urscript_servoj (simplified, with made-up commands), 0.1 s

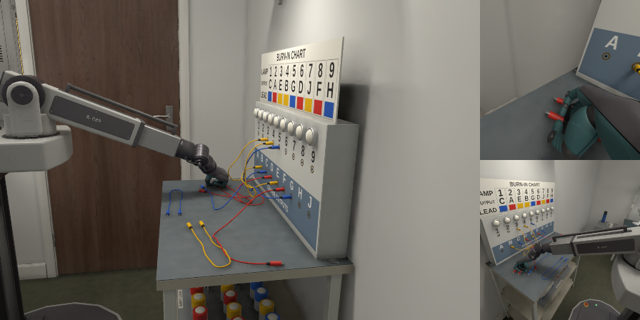R joints -7 67 123 44 -38 -27, 682 196 -6, -10 42 -90, 97 26 1, 0, tips 21 35 102, 22 56 101, 6 33 81, -9 30 73, -17 31 64. Torso joints 700. Base. Camera 398 -1246 469, 26 94 -23, 97 -26 2
servoj([-0.1261, 1.1716, 0.123, 0.7631, -0.6613, -0.4757])
rq_move(255)
set_thumb([0.021, 0.035, 0.102])
set_index([0.022, 0.056, 0.101])
set_middle([0.006, 0.033, 0.081])
set_ring([-0.009, 0.030, 0.073])
set_little([-0.017, 0.031, 0.064])
set_torso([0.700])
set_base([0.000, 0.000, 0.0000])

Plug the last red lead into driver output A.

servoj([-0.1291, 1.1641, 0.125, 0.7702, -0.6522, -0.4841])
set_thumb([0.018, 0.037, 0.102])
set_index([0.019, 0.058, 0.103])
set_middle([0.006, 0.032, 0.077])
set_ring([-0.009, 0.029, 0.069])
set_little([-0.016, 0.030, 0.060])
